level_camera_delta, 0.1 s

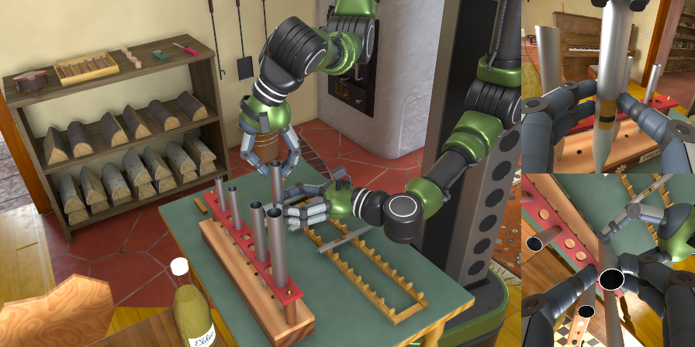R -14 473 715, 8 100 0, 100 -8 -3, 20, tips 0 -19 146, 12 18 147, -12 19 147. L -5 563 717, -100 -1 -3, -3 -1 100, 17, tips 0 17 145, 12 -17 146, -12 -18 146. Base. Camera 767, -5 56 83, 100 8 0

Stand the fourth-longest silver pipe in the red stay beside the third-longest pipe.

R497498500500500500491t500505500i500495500m500495500 L498499500500500500485t500485495i500514494m500513495 B500500500
